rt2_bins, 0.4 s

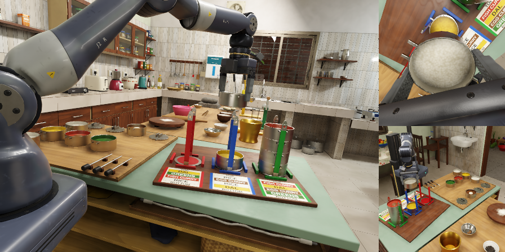R 482 -442 267, -1 1 -100, -70 -72 0, 95. Base. Camera -279 -328 316, 98 3 -22, 5 -99 9

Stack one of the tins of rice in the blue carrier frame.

0 127 117 120 128 127 129 60 128 128 128
